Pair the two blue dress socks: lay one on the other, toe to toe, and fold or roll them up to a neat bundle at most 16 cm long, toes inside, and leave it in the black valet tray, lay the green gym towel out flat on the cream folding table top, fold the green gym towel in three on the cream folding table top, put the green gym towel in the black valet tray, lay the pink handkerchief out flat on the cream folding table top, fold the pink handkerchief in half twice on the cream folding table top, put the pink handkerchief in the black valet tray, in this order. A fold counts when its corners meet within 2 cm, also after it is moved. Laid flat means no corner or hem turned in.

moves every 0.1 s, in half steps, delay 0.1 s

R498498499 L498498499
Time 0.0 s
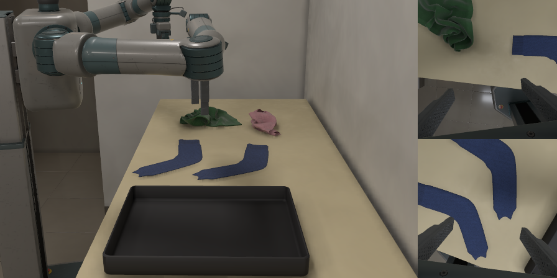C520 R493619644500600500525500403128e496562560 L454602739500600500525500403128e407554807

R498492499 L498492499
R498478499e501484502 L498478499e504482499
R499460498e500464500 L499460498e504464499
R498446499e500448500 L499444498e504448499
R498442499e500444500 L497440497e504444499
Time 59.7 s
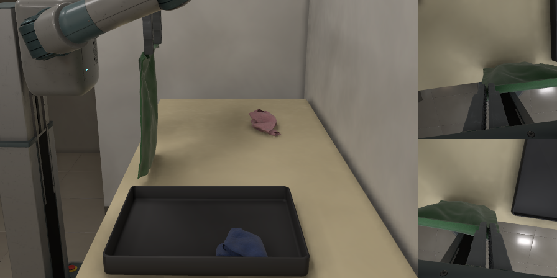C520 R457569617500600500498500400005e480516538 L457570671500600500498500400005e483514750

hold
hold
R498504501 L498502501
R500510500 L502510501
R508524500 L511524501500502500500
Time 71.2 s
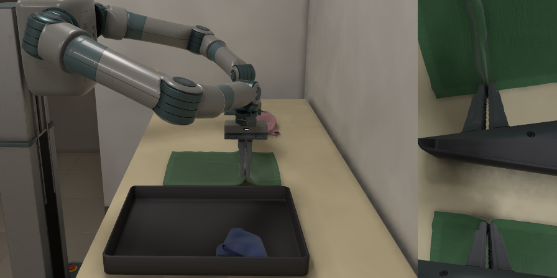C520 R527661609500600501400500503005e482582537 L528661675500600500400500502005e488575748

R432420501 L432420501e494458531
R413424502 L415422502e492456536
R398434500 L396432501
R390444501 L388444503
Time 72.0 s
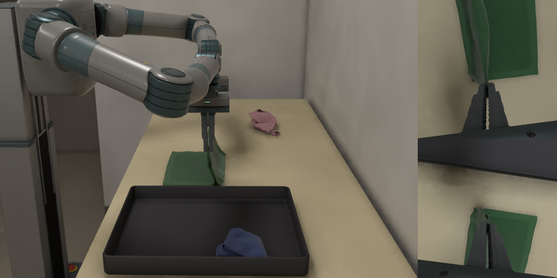C520 R496643610500600501400500503005e477577527 L497643676501600500400501502005e484567759

R434510502 L434510501
R454506501 L454506501
R475502501 L475504501
hold
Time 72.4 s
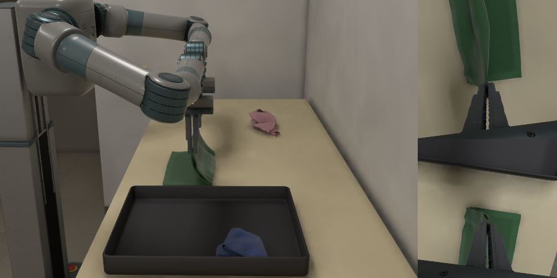C520 R487645610500600501400500503005e476579526 L488645676500600500400500502005e483569760

hold
hold
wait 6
R492504500 L492502500
R484508501499500498500 L484508501
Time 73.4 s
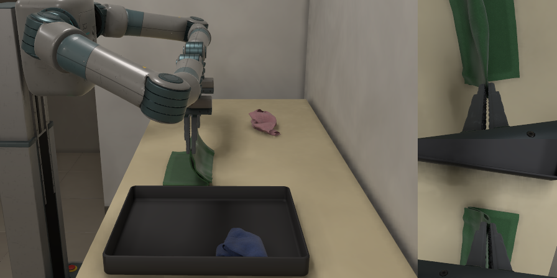C520 R486645610499600501400499503005e476579526 L488645676500600500400500502005e483569760

R468520503e497512503 L470518503
R456528505e495518506 L457526504499500498500
R445540505498500494500 L447538505499500496500
R441546505498500492500 L443546506500500492500
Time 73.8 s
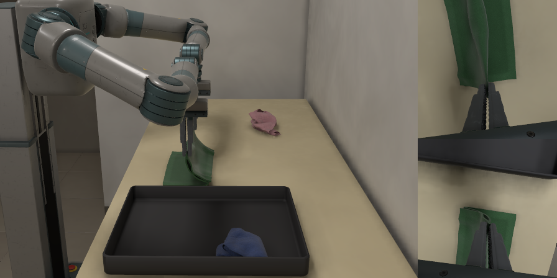C520 R481649611500600500400500503005e475582526 L483648677500600500400500502005e482573761

R443552504498500486500 L445552505499500488500
R451554504499500484500 L453554503499500484500
R461554503499498484500 L463554500499500484500
R471552500499498484500 L470552498499500484500e491546490
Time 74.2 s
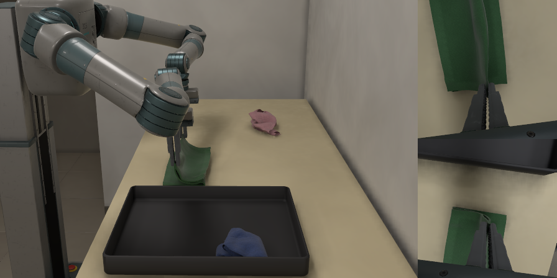C520 R472658611508600499400508503005e472591528 L475658677508600500400508502005e479582761

R479546500500500485500 L479546500500500485500
R485540500500500487500 L485538500499500488500
R490528501 L490528501500500492500
R494518500501500496500 L492518500
